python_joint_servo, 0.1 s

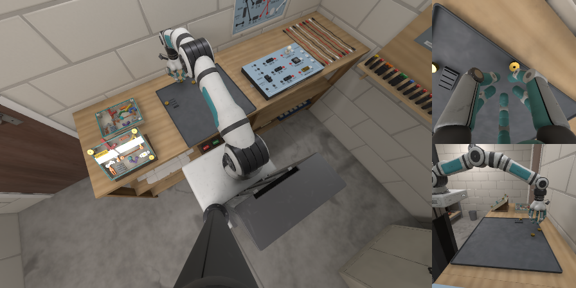R joints 2 66 51 0 63 105, 780 -29 81, 0 0 -100, -30 -95 0, 34, tips 0 -25 146, 23 -8 146, 15 20 146, -15 20 147, -24 -7 146. Torso joints 765. Base. Camera -8 154 825, 31 -18 -93, -51 -86 0
arm.servo_j([0.039, 1.151, 0.883, 0.003, 1.105, 1.838])
arm.gripper.move(0.034)
arm.move_thumb(0.000, -0.025, 0.146)
arm.move_index(0.023, -0.008, 0.146)
arm.move_middle(0.015, 0.020, 0.146)
arm.move_ring(-0.015, 0.020, 0.147)
arm.move_little(-0.024, -0.007, 0.146)
torso.move(0.765)
base.move(0.000, 0.000, 0.000)

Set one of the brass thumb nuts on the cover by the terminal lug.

arm.servo_j([0.037, 1.151, 0.883, 0.001, 1.105, 1.841])
arm.move_index(0.024, -0.008, 0.146)
arm.move_ring(-0.015, 0.021, 0.147)
arm.move_little(-0.024, -0.008, 0.146)
base.move(0.001, -0.025, 0.000)
